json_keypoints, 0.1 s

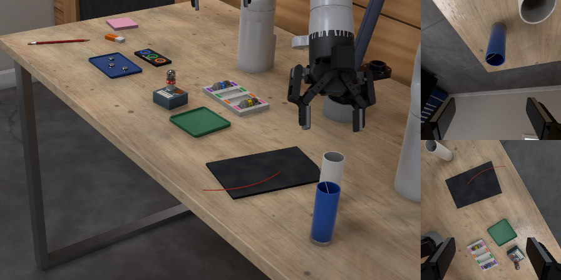R 376 53 334, -5 12 -99, 92 -39 -9, 85. L 321 359 215, 24 54 -81, -96 26 -12, 85. Camera 963 1149 731, -41 -77 -49, -89 45 4
{"right": {"points": [381.8, 38.7, 452.7, 328.0, 73.7, 338.5, 424.4, 32.4, 329.0]}, "left": {"points": [291.9, 294.5, 311.6, 270.6, 372.2, 208.3, 371.6, 345.2, 220.8]}}

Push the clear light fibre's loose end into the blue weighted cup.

{"right": {"points": [381.7, 38.7, 452.9, 328.0, 73.7, 338.6, 424.4, 32.4, 329.1]}, "left": {"points": [283.6, 273.8, 353.2, 261.9, 351.4, 250.0, 362.8, 324.8, 262.2]}}
